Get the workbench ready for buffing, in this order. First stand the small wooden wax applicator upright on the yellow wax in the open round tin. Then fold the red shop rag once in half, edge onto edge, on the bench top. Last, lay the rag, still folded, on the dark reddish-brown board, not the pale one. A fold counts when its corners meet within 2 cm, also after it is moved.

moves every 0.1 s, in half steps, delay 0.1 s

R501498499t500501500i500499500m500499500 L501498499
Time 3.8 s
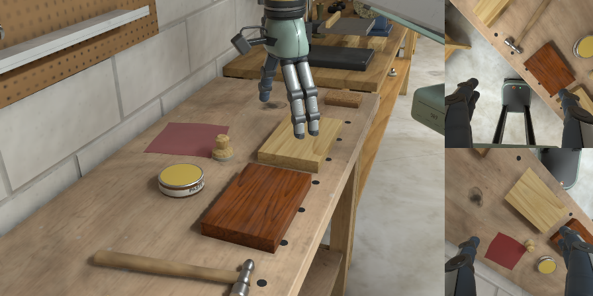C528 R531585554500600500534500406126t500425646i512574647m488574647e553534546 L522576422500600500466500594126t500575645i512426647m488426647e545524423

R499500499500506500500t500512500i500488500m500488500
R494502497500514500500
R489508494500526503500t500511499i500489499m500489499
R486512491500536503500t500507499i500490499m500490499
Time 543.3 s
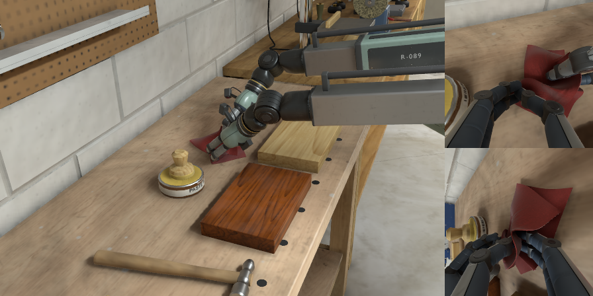C528 R496647538444571458534566567000t500492646i512503647m488504647e553599554 L490648521447571547571507570000t500501644i512496646m488496646e545601483

L500502500
L500504500
L500502500501502499500
L501502499
hold
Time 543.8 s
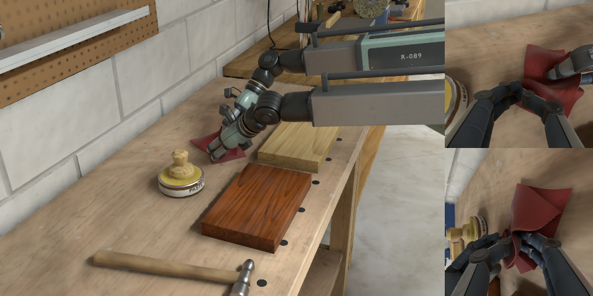C528 R496647538444571458534566567000t500492646i512503647m488504647e553599554 L490648521447570548571506570000t500501644i512496646m488496645e545601483

L501502499500500500500
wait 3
L502502496
L504502493
L507502487
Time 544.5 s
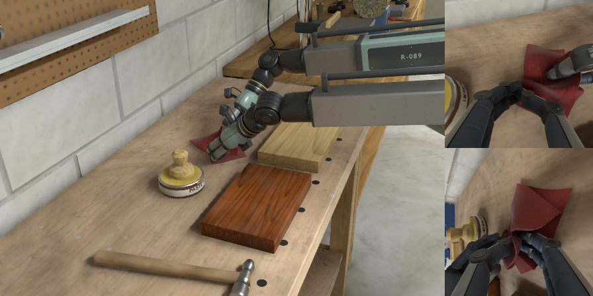C528 R496647538444571458534566567000t500492646i512503647m488504647e553599554 L490648520447570547571506570000t500501644i512496646m488496645e545601483

L512502483
L513502479
L515502478
L515502478
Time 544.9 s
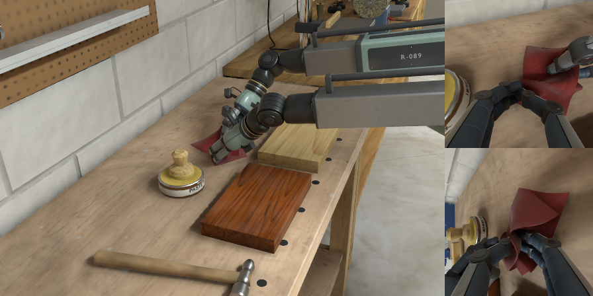C528 R496647538444571458534566567000t500492646i512503647m488504647e553599554 L492648518447570548571506570000t500501644i512496646m488496645e548601480

L513502479
L513502479
L513502479
L513502482
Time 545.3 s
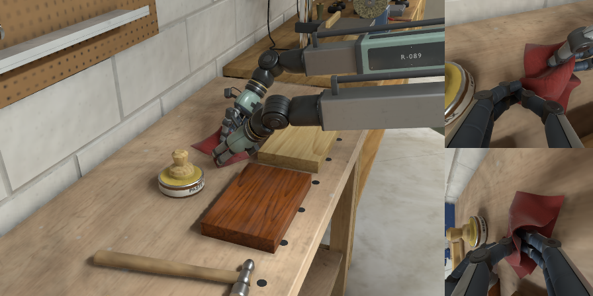C528 R496647538444571458534566567000t500492646i512503647m488504647e553599554 L494648515447570548571506570000t500501644i512496646m488496645e550601477

L510502485
L507502487
hold
hold
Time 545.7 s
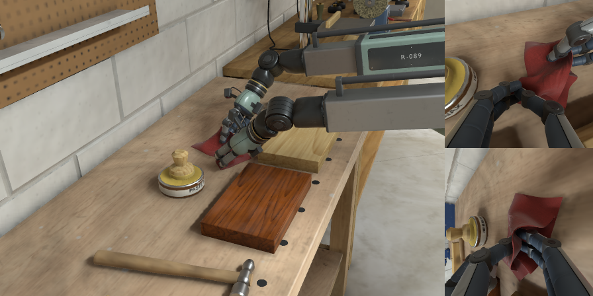C528 R496647538444571458534566567000t500492646i512503647m488504647e553599554 L496648513447570548571506570000t500501644i512496646m488497645e551601476

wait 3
R500496500499502499500
R500494500497504497500t500509496i500493496m500494497
R500492503494506497500t500499498i500504498m500504499
R500492503494506497500t500489500i500514499m500513500
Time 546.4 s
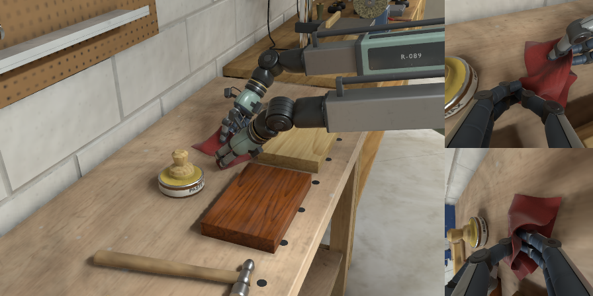C528 R496646539444571458536567566000t500492645i512504647m488505647e553598554 L496648513447570548571506570000t500501644i512496646m488497645e551601476

R500492503494508497500t500486500i500517499m500516500
R500492500496506496500t500487500i500515500
R500492500496506496500t500494500i500508500m500507500
R500492500496506496500
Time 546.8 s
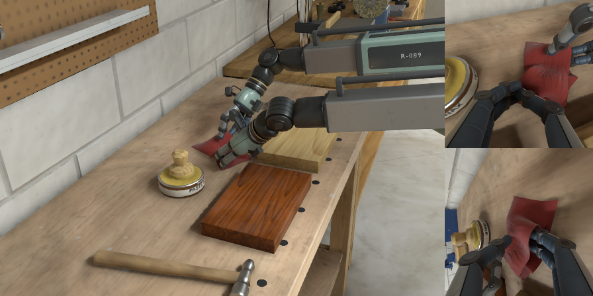C528 R496645539444571458540568562024t500479645i512520646m488519647e553597555 L496648513447570548571506570000t500501644i512496646m488497645e551601476

R500492503496506498500
R500494503496506498500
hold
R500496500499502499500
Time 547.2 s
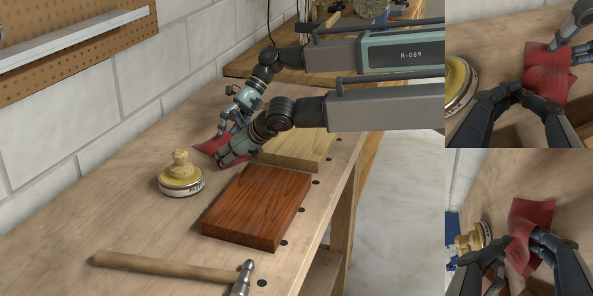C528 R496644540443571458543569559024t500478645i512520646m488520646e553597555 L496648513447570548571506570000t500501644i512496646m488497645e551601476

hold
hold
R500498497
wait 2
R490498504499502499500
R480500511496506496500
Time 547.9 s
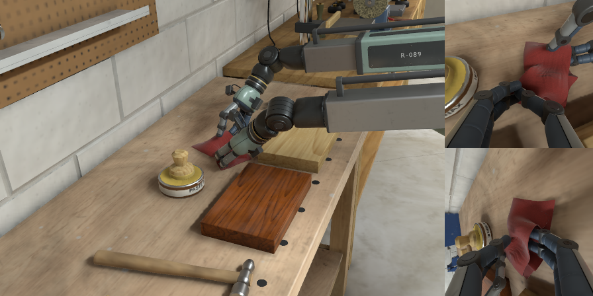C528 R495644540443571458543569559024t500478645i512520646m488520646e552597555 L496648513447570548571506570000t500501644i512496646m488497645e551601476

R471500519496506496500
R470500523496506496500
R472498526496504498500
R474498528496504498500
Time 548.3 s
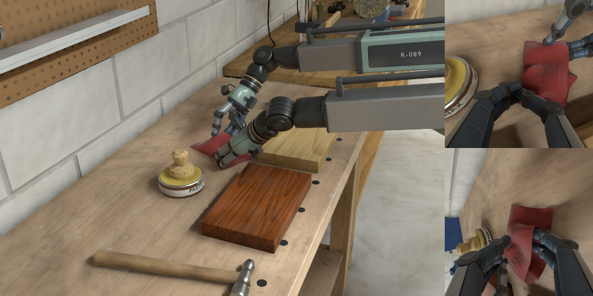C528 R491644543444571458547569555024t500478645i512520646m488520646e547597559 L496648513447570548571506570000t500501644i512496646m488497645e551601476

R477498528
R478498526499504499500
R485498517
hold
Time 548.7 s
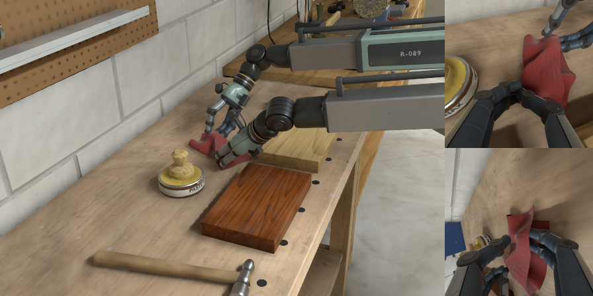C528 R487644548444571458548570553024t500478645i512520646m488520646e543597563 L496648513447570548571506570000t500501644i512496646m488497645e551601476

hold
hold
hold
hold
R511498503
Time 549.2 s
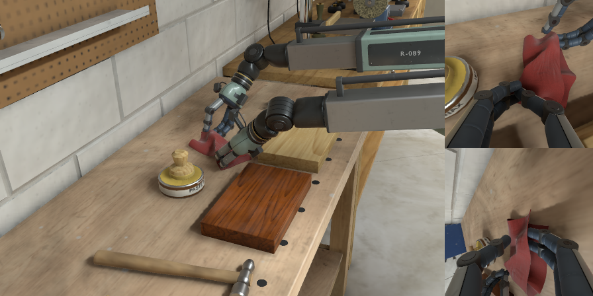C528 R486644549443571458549570553024t500478645i512520646m488520646e543597563 L496648513447570548571506570000t500501644i512496646m488497645e551601476

R521498508499502499500
R531500512497504497500
R532500514 Lm500509496
R535498516497504497500
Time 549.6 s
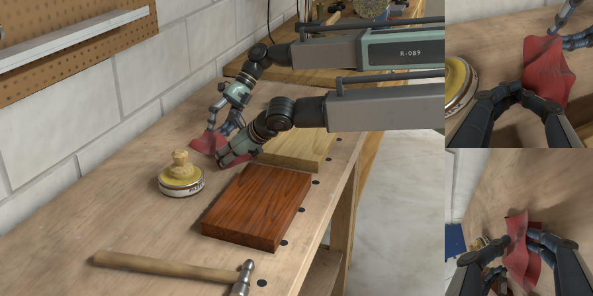C528 R490645551443571459550570551025t500478645i512520646m488520646e547597565 L496648513447570548571506570000t500501644i512496646m488497645e551601476

R536494518499504496500
R536488518500504492500
R533480518502506490500
R528464518505508485500
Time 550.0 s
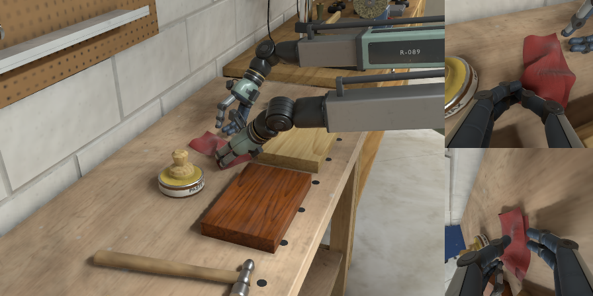C528 R497643554445573460554568550024t500478645i512520646m488520646e552595566 L496648513447570548571506570000t500501644i512496646m488497645e551601476

R521450513506510480500
R514444509506508478500
R510450505506506480500
R506468503505504487500
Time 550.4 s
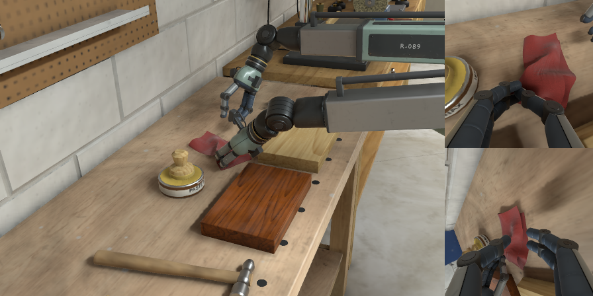C528 R500635556452581465564559549024t500478645i512520646m488520646e551585566 L496648513447570548571506570000t500501644i512496646m488497645e551601476

R503482500
hold
hold
hold
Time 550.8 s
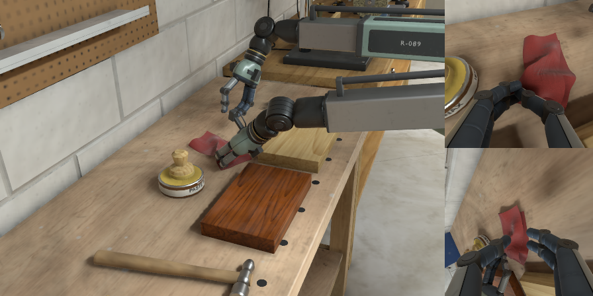C528 R500633557454582466566557549024t500478645i512520646m488520646e551582565 L496648513447570548571506570000t500501644i512496646m488497645e551601476

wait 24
R485498487503504494500
R467498476506510489500
R442496459510516482500
R425496450513522479500
R412496442515524475500
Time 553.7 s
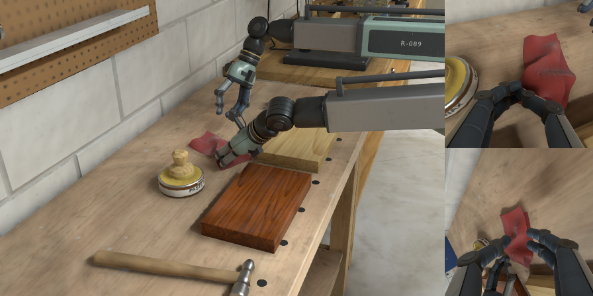C528 R494633553458586472573550547024t500478645i512520646m488520646e540580558 L496648513447570548571506570000t500501644i512496646m488497645e551601476

R411498441516526474500
R418508445515524475500
R429524451513520479500
R444544462512516483500
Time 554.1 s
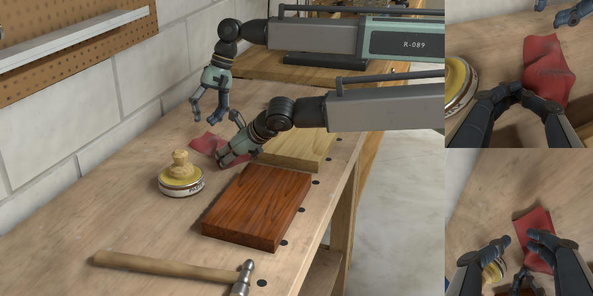C528 R479634543469594486586534539024t500478645i512520646m488520646e520577544 L496648513447570548571506570000t500501644i512496646m488497645e551601476

R458554471507512487500
R475550482506508492500
R486540491 L501502499
R494530494501502499500
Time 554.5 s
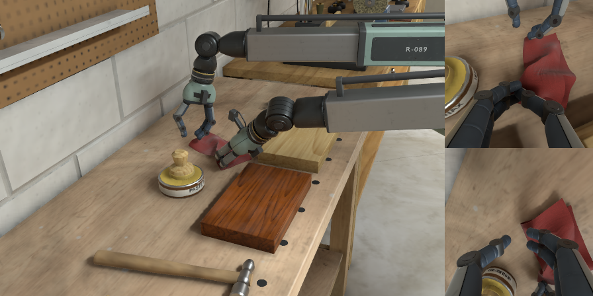C528 R472643539476597492591525534024t500478645i512520646m488520646e512584539 L496648513447570548571506570000t500501644i512496646m488497645e551601476

R499526496
R501518499
hold
hold
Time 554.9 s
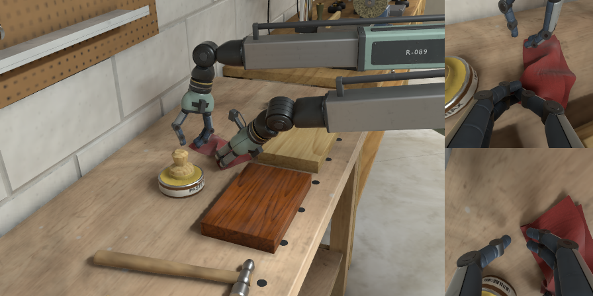C528 R472648539476597493591525533024t500478645i512520646m488520646e511587538 L496648513447570548571506570000t500501644i512496646m488497645e551601476

hold
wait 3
R500500497
R500502497
hold
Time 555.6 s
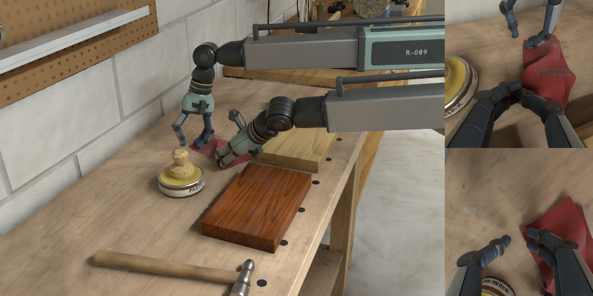C528 R472648539476597493591525533024t500478645i512520646m488520646e511587538 L496648513447570548571506570000t500501644i512496646m488497645e551601476

R500502500
R500502500
R500504500
Ri500500501
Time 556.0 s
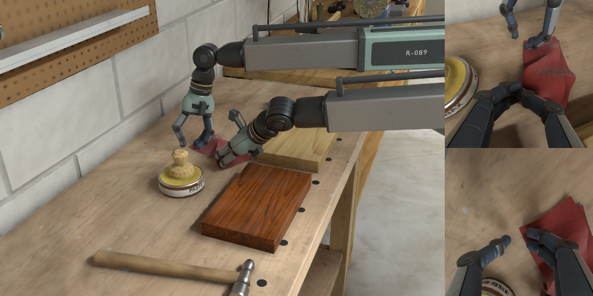C528 R472648539476597493591525533024t500478645i512520646m488519646e511588539 L496648513447570548571506570000t500501644i512496646m488497645e551601476

hold
hold
Rm500501501
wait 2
R497502503i500502501m500502501
R494502506
R490502510
R488502511
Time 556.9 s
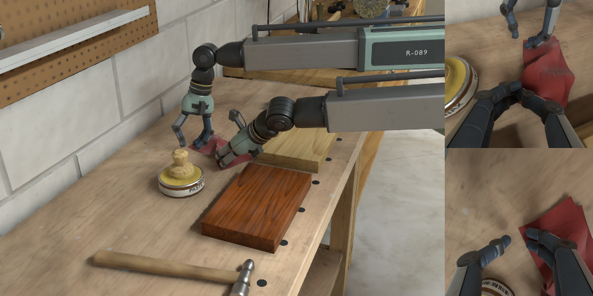C528 R471648540476597493591525533024t500478645i512519646m488519647e510588539 L496648513447570548571506570000t500501644i512496646m488497645e551601476

R488502511
R488502511m500503501
R490502510i500503501
R491502508
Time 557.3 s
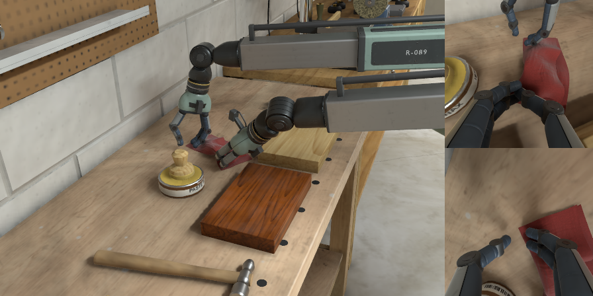C528 R469648541476597493591525533024t500478645i512519646m488519647e508588541 L496648513447570548571506570000t500501644i512496646m488497645e551601476

R494502508
hold
hold
R499502501
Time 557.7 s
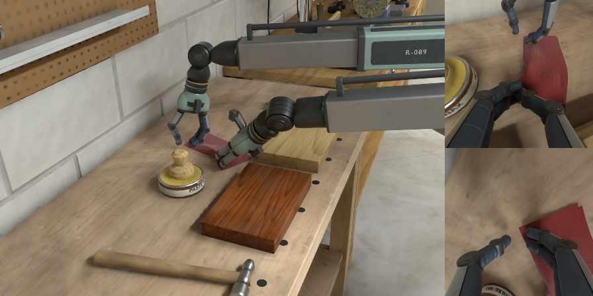C528 R469648543476597493591525533024t500478645i512520646m488520647e508588542 L496648513447570548571506570000t500501644i512496646m488497645e551601476

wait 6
R497502503m500503500
R496504504
R494502506
R494502506i500503502
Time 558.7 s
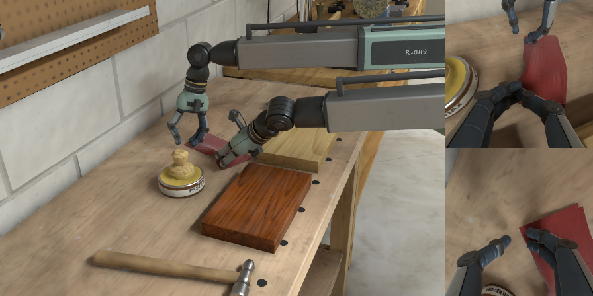C528 R468648543476597493591525533025t500478645i512520646m488521646e507588542 L496648513447570548571506570000t500501644i512496646m488497645e551601476

R494502506m500502501
R496502507
Ri500502501
Rm500501501
